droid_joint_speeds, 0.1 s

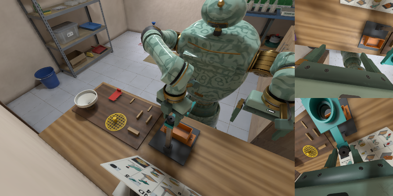R joints 133 -4 -109 55 -92 110 -152, 585 24 273, 2 0 -100, 16 99 0, 41. L joints 149 51 -112 105 159 -119 91, 481 264 301, 0 0 -100, 0 -100 0, 110. Torso joints 196. Base. Camera 869 161 719, -52 -45 -72, -60 80 -7

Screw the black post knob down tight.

[0.01, -0.01, 0.00, -0.02, 0.00, 0.01, -0.01, 0.63, 0.00, 0.01, 0.00, 0.00, 0.00, 0.00, -0.01, 0.00, 0.000, 0.000, 0.000, 0.00]
